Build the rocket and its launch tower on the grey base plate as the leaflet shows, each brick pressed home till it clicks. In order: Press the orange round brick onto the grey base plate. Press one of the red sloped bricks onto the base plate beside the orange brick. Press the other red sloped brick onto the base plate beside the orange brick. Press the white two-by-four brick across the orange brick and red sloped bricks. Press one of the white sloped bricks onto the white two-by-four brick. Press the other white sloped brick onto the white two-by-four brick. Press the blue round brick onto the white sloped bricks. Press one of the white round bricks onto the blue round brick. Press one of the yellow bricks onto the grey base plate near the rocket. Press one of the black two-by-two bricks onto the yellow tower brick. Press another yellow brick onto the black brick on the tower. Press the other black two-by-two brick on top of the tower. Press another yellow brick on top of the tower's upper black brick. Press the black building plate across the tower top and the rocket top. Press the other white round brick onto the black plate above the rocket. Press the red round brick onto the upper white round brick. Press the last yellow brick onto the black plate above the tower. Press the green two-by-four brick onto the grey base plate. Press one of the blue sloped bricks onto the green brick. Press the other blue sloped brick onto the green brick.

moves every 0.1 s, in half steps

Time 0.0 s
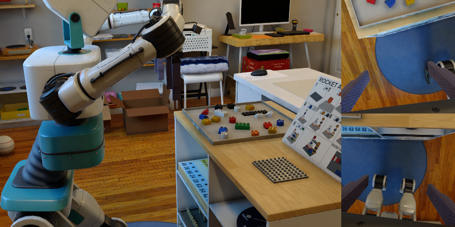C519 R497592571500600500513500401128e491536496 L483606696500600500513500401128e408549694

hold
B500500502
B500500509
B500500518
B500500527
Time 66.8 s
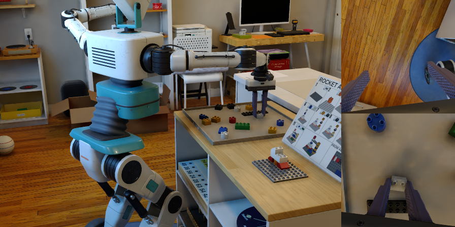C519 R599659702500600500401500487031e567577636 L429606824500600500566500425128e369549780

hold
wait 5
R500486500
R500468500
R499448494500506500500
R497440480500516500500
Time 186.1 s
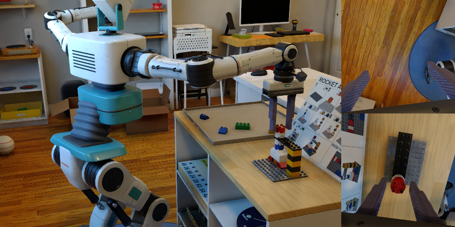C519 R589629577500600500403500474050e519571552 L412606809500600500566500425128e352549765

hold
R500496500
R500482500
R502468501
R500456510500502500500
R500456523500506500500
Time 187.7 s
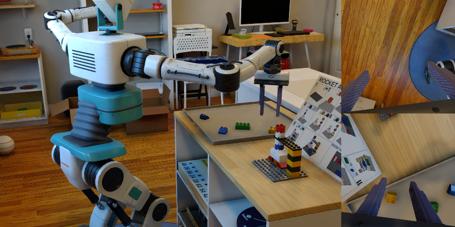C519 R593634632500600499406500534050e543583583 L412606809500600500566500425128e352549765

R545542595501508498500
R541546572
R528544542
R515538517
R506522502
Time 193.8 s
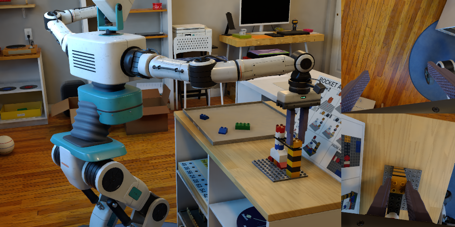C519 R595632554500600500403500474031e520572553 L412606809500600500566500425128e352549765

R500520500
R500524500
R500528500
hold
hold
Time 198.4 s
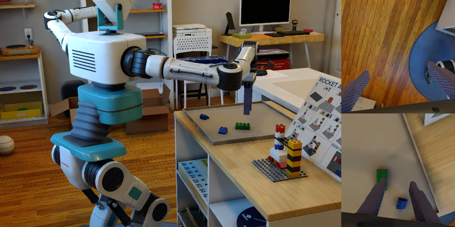C519 R575639658500600499471499404050e545584588 L412606809500600500566500425128e352548765

R485544579503482500500
R491540548502488501500
R496534525500492500500
R498520509501496498500
hold
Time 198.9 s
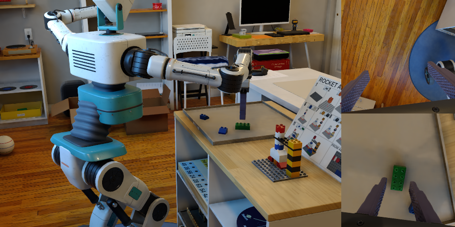C519 R573648667500600500480500402050e547588597 L412606809500600500566500425128e352548765

hold
hold
R502516501
R503532500
R503540500
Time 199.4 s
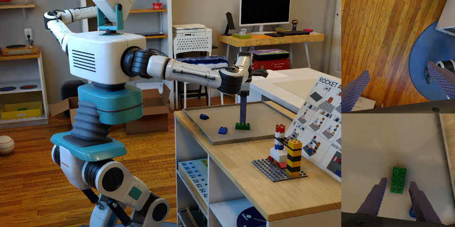C519 R573651667500600500479500402050e547589597 L412606809500600500566500425128e352548765

R502542501
R500534500
R500524500
R500512500
hold
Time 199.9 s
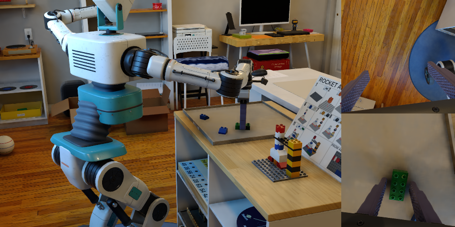C519 R573659667500600500479500402050e547592597 L412606809500600500566500425128e352548765

hold
R501500498500500500460
R500500500500500500460
R500500500500500500460
hold
R500500500500500500464
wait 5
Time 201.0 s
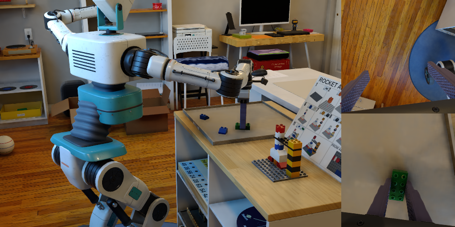C519 R573659667500600500479500402031e547592597 L412606809500600500566500425128e352548765

R500482500
R501464498
R499446492500504500500
R495440476500508500500
R487450442500516500500
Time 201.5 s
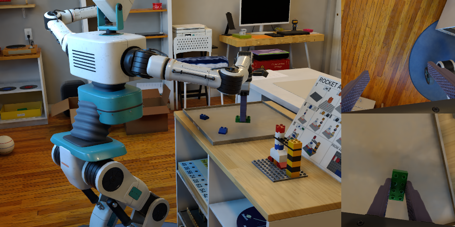C519 R573648665500600500477500403031e547588595 L412606809500600500566500425128e352548765

R480466407499522502500
R475484385500528503500
R473498374500534503500
R471504370499536502500
R472506368499538502500
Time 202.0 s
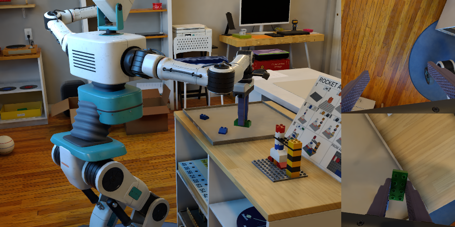C519 R567644634500600500451500413031e533579566 L412606809500600500566500425128e352548765

R478506367499540502500
R482506368499542502500e410444426
R490508369500542500500e409456438
R498508368500542500500e415462453
R512508369500540500500
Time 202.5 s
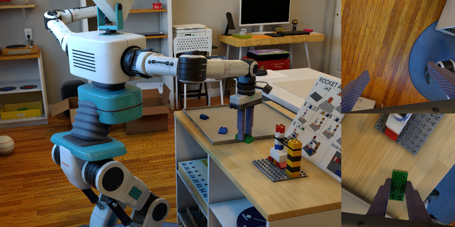C519 R563646598500600501421501439031e509565547 L412606809500600500566500425128e352548765

R524510370499538502500
R540510375497536500500
R548512381498534499500
R547520395498528499500e509512502
R542528416498520499500
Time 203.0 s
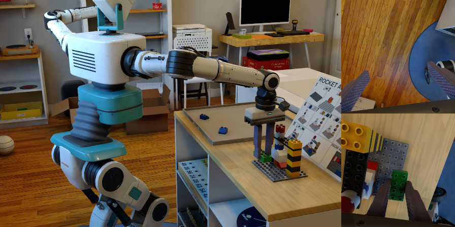C519 R572649568500600501406500465031e504563545 L412606809500600500566500425128e352549765

R529532449498512499500
R515530477498508499500
R506518492
hold
hold
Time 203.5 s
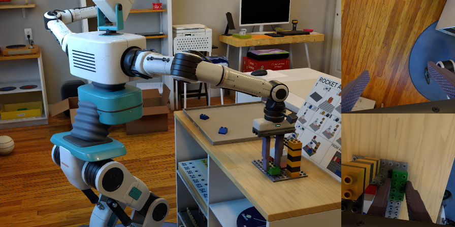C519 R577656558500600501403500474031e507565546 L412606809500600500566500425128e352549765

hold
R500506500
R500510500
R499510502
R499506502
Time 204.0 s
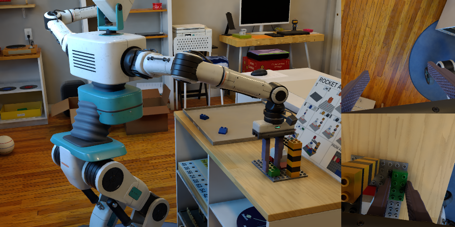C519 R577658558500600501403500474031e507565546 L412606809500600500566500425128e352548765

R500506500
R500508500
R500512500
R500518500
R500522500
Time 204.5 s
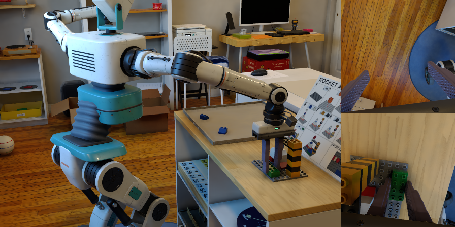C519 R577658558501600501403501474031e508565546 L411606810500600500566500425128e352548765

R500526500
hold
hold
R499524502
R499530502
R500534500
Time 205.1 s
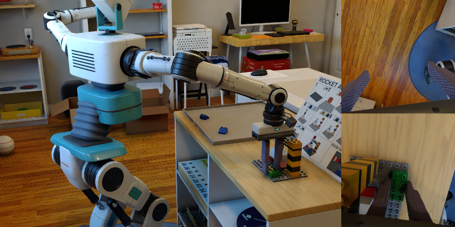C519 R577659558501600501403501474031e508565546 L411606810500600500566500425128e352548765

R500536500
hold
R499534502
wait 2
R499518502
R499504502500500503519
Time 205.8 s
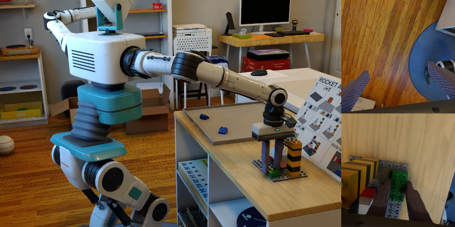C519 R577660558501600500403501475031e508565546 L411606810500600500566500425128e352549765

R499502502
hold
hold
hold
R500500500
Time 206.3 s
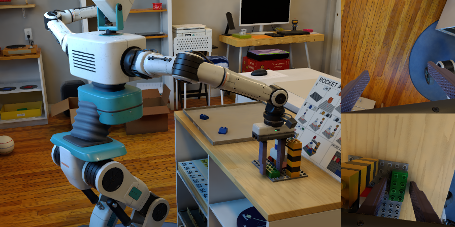C519 R577660558500600501403500475050e508565546 L412606809500600500566500425128e352548765

R500494500
R500472500
R500452500
R500464500
R501488498
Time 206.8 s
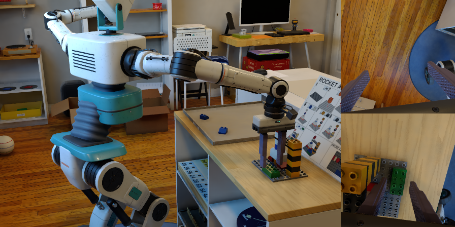C519 R577652558500600500403500475050e506564546 L412606809500600500566500425128e352548765

hold
R502500501500500500460
R499500502500500500460
R500500500500500500460
R500502500500500500465
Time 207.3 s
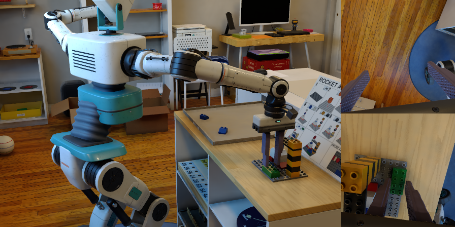C519 R577652558500600501403500475021e506564546 L412606809500600500566500425128e352548765

hold
R500500500
hold
hold
R500502500
R500508500
